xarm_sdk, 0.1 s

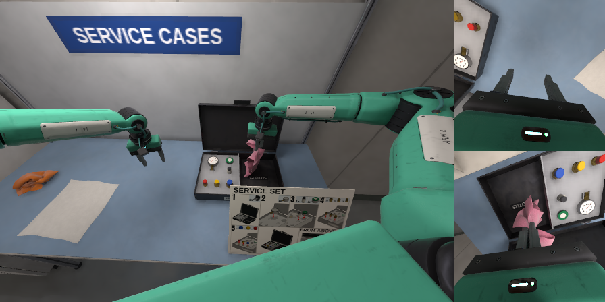R 569 -279 238, 0 0 -100, 38 92 0, 3. L 621 178 222, 1 0 -100, -3 100 0, 65. Base. Head -14 46. Camera 135 -21 720, 67 -17 -72, -25 -97 0
right.set_servo_cartesian([569.1, -278.6, 237.6, -180.0, 0.0, 157.4])
right.set_gripper_position(22)
left.set_servo_cartesian([621.0, 178.2, 221.8, 179.9, 0.4, -178.3])
left.set_gripper_position(505)
base.move(0.0, 0.0, 0.0)
head.move(-14.4, 45.8)

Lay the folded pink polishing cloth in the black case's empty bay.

right.set_servo_cartesian([566.0, -271.9, 271.5, -180.0, -0.1, 158.9])
right.set_gripper_position(4)
left.set_servo_cartesian([621.0, 178.0, 221.8, 179.9, 0.4, -178.3])
